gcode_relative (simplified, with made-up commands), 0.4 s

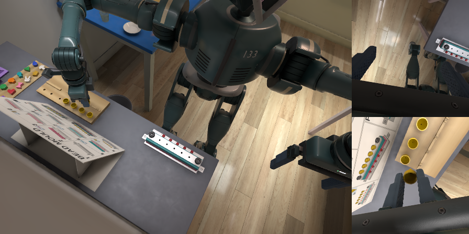R 332 -415 120, 1 -1 -100, -86 -50 0, 22. L 416 242 359, 0 1 -100, 0 -100 -1, 110. Base. Camera 635 -37 773, -50 -6 -86, -34 93 13

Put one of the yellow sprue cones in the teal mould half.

T1 G91 G1 X7.3 Y93.0 Z-0.6 A-0.3 B0.0 C-0.5 S19.2
